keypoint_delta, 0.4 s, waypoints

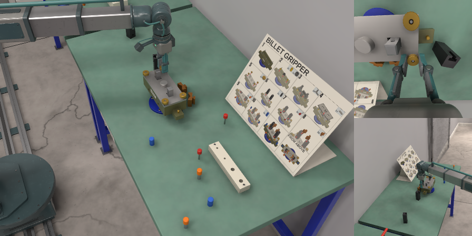R -52 919 1144, 0 100 0, -45 0 89, 23. Base. Camera 1027, 0 73 69, 100 0 0

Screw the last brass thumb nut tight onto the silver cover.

R500499500507500486493500514 B500500500
